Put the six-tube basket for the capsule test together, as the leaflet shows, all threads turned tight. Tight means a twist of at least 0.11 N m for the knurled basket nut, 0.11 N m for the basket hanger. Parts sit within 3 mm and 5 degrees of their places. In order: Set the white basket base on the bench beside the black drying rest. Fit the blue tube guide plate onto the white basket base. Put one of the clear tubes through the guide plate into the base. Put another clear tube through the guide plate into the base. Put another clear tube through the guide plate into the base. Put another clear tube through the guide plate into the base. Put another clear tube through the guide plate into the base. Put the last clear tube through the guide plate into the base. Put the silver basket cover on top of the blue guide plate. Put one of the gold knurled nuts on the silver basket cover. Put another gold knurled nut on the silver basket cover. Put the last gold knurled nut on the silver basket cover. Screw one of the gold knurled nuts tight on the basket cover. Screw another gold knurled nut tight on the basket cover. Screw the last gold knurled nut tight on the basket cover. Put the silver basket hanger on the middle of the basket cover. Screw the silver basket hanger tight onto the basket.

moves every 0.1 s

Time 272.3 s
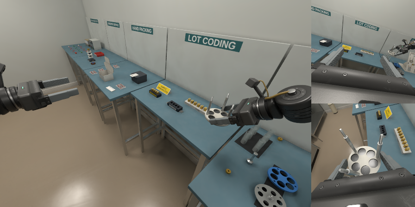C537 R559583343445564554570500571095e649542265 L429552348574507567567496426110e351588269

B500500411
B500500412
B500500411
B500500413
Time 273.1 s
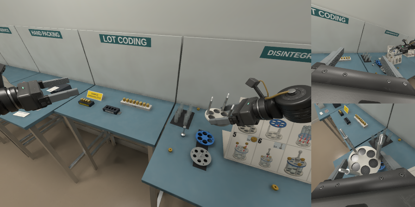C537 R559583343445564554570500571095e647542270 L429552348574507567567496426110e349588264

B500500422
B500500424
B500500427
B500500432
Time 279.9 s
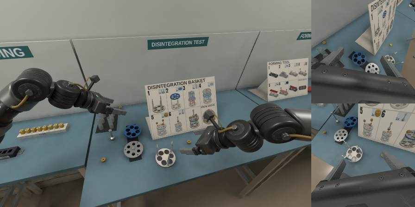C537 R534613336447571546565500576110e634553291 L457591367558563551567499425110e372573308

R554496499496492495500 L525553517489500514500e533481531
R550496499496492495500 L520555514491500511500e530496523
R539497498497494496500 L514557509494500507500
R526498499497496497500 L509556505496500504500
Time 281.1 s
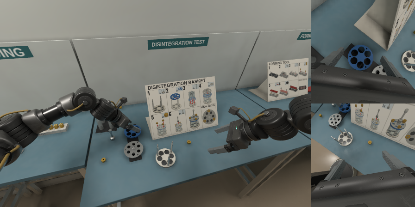C537 R560611335448579533554500584110e646550276 L468628375543581539567500425110e386578317

L499514500
L499526500
L500532500
L500529499
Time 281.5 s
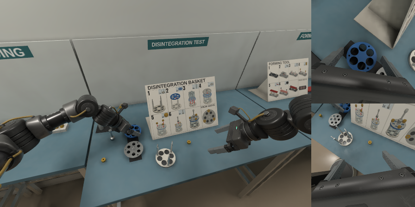C537 R560611335448579533554500584110e646550276 L468637375543581539567500425110e386583316

L500519500
L500509500
hold
hold
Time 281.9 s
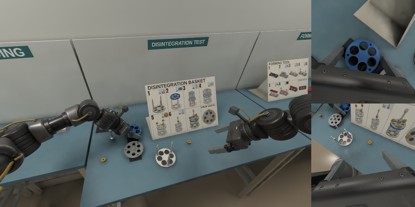C537 R560611335448579533554500584110e646550276 L468642375543581539567500425110e386586314

L499500500500499500460
L499500500500499500460
L500499499500500500460
L501499499500500500460
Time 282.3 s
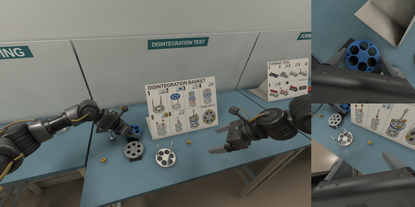C537 R560611335448579533554500584110e646550275 L468642375543581539567500426095e386586314

L501499499500500500490
L500500500500500500490
L500500500500500500490
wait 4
L500491500
L501480499
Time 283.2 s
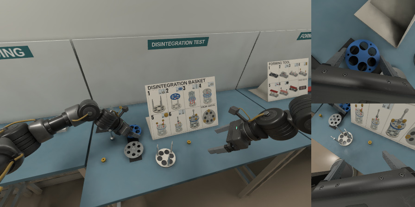C537 R560611335448579533554500584110e646550276 L468641375543581539567500426094e386586315

L504464497
L509453492500498500500
L519453483500495500500
L530462474500492500500e519465519
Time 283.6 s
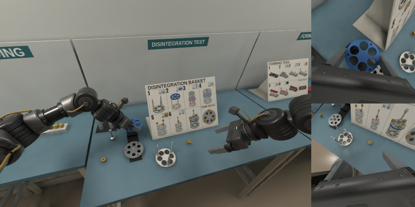C537 R560611335448579533554500584110e646550276 L471625372542581541569500428094e388577318

L539476467499490501500e529459524
L543487464499488501500e540453527
L545494461499487500500e552452527
L545496461500487500500e566447524
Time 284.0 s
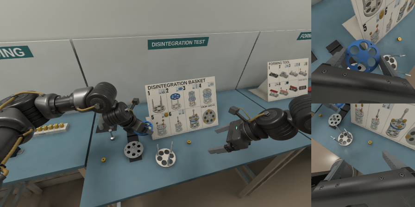C537 R560611335448579533554500584110e646550276 L487618358535581546580500439094e402560328

L545496461500488500500e578443518
L545496461500488500500e591438509
L543498461499487500500e597440497
L540499464499488500500e595445486
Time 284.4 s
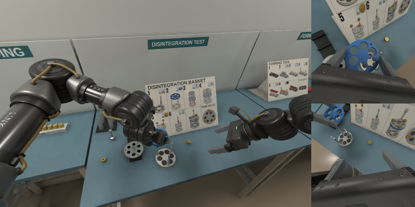C537 R560611335448579533554500584110e646550275 L505617343527581552588500453094e436538332

L527507474499491500500e571465484
L514513487e542483488
L504512496
hold
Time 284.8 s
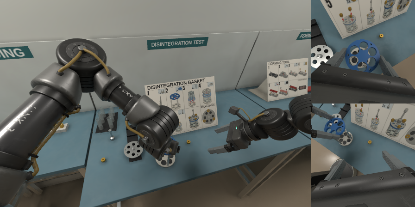C537 R560611335448579533554500584110e645550276 L512620337523581554592501460094e455528327

L499501500500500500500
hold
hold
L500500500
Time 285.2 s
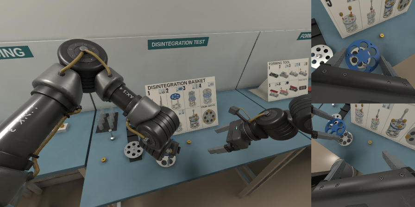C537 R560611335448579533554500584110e645550276 L512621336523581554592500460094e456529327

L499502500
L499504500
L500504500
L501504500
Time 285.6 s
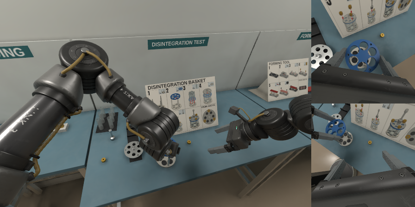C537 R560611335448579533554500584110e646550275 L512622336523581553592500460094e456530327

L500505500
L500506500
L500506500
L500506500
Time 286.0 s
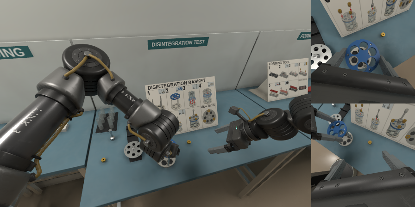C537 R560611335448579533554500584110e646550276 L512624337523581553592500460094e457532328

L500506499
L500507499
L500506500
hold
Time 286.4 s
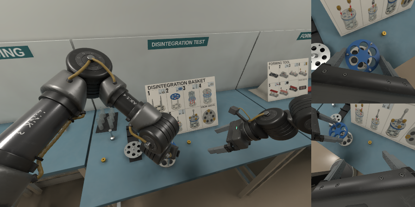C537 R560611335448579533554500584110e646550276 L512627336523581553592500460094e457534328

hold
L500500500500500501516
hold
hold
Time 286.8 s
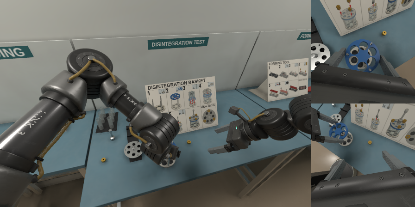C537 R560611335448579533554500584110e646550276 L512627336523581553592501460099e457534328

L499500500
hold
hold
hold
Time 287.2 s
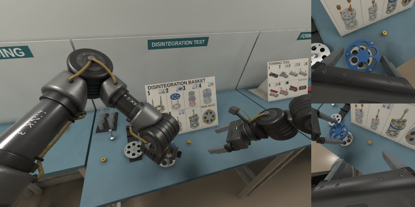C537 R560611335448579533554500584110e646550276 L512627336522581553592501460110e457534328

L500491500
L499481501
L495466503
L489457506500500500460
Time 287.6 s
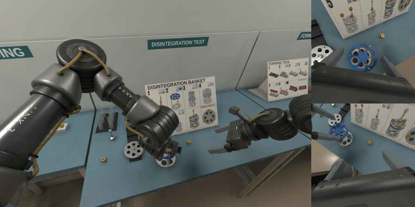C537 R560611335448579533554500584110e645550276 L511618337522581554592501460110e455529327

L477457514500500500460e459466495
L465466522500500500460e445475497
L455480529500501499460
L451492531499501499461
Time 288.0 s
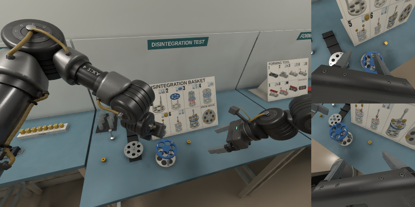C537 R560611335448579533554500584110e645550276 L497607346523581553591500460059e435519326

L449499532
L450500532500500500500
L450500532e436514489
L451499532500501500500e440513485
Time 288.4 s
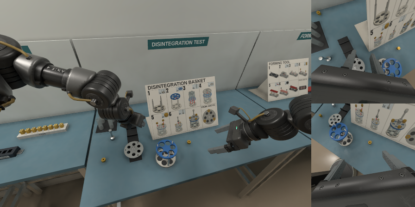C537 R560611335448579533554500584110e646550276 L478606359523581553591500459042e408525324

L450499532500501500500
L449500532
L449501531
L450500531500501500500
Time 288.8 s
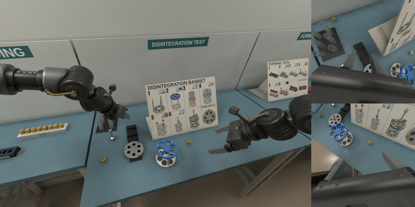C537 R560611335448579533554500584110e646550275 L458607371524582553591500458042e388531317

L451499531e466510480
L451500531e472509482
L453505530501501500500e478511486
L458512527
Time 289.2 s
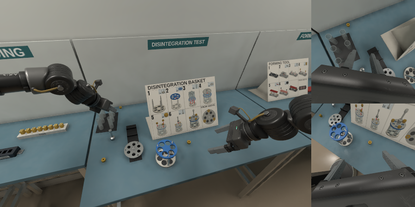C537 R560611335448579533554500584110e646550276 L441607382525582552590500457042e376535310

L472517518
L487518509
L497512502
L500505500
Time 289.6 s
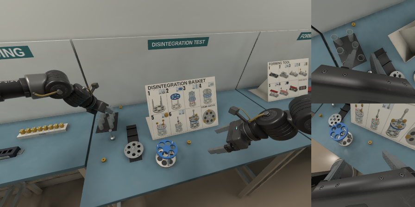C537 R560611335448579533554500584110e646550275 L434614387525581552590500457042e374540309

hold
hold
hold
L500505500
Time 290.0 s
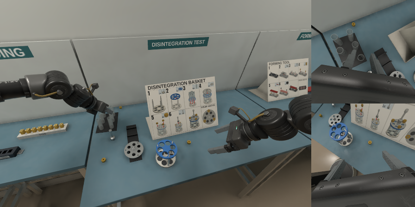C537 R560611335448579533554500584110e646550276 L434614387525581553590500457042e374540309

L500511499
L499521499
L498526499
L498524499
